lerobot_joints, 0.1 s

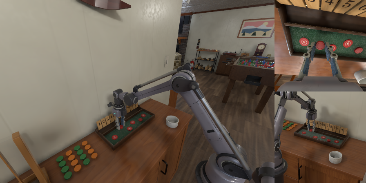R joints -5 41 122 0 89 -1, 550 49 64, 1 0 -100, 11 -99 1, 30. Camera 62 412 599, 61 -66 -43, -73 -68 0
{"j1.pos": -5.2, "j2.pos": 41.3, "j3.pos": 122.1, "j4.pos": -0.3, "j5.pos": 89.4, "j6.pos": -0.8, "grip.pos": 28}

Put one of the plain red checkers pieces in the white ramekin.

{"j1.pos": -2.7, "j2.pos": 35.2, "j3.pos": 119.5, "j4.pos": -0.2, "j5.pos": 89.4, "j6.pos": -3.4, "grip.pos": 0}
